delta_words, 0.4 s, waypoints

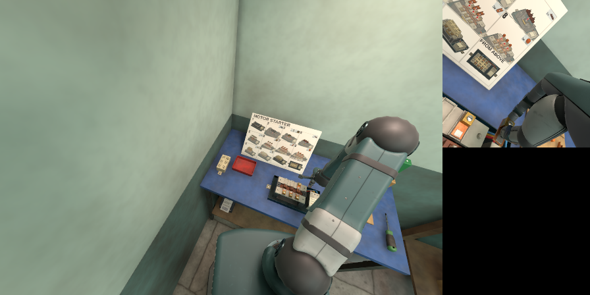R 497 824 421, 8 100 -6, 53 1 85, 4, tips 15 32 125, 16 57 126, 7 45 63. Base. Camera 956, 0 78 63, 100 0 0

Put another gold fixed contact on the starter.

R left 75 down 22 away 25 ccw 9 close 4t501510497i501491497m500500500 B500500500
